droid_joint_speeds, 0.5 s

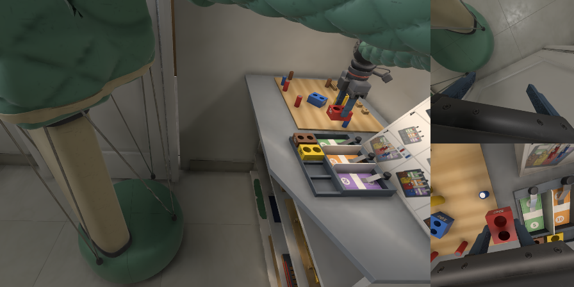R joints 42 89 -63 112 81 -71 75, 553 -629 887, 0 -1 -100, -77 -64 0, 49. L joints -66 -12 23 138 17 -73 -25, 14 352 656, 0 0 -100, 0 100 0, 110. Torso joints 736. Base. Camera -295 -707 1306, 61 44 -65, 63 -77 7

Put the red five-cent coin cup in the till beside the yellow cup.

[-0.07, 0.42, -0.25, 0.31, 0.02, 0.38, -0.08, 0.65, 0.00, 0.00, 0.00, 0.00, 0.00, 0.00, 0.00, 0.00, 0.000, 0.000, 0.000, 0.000]
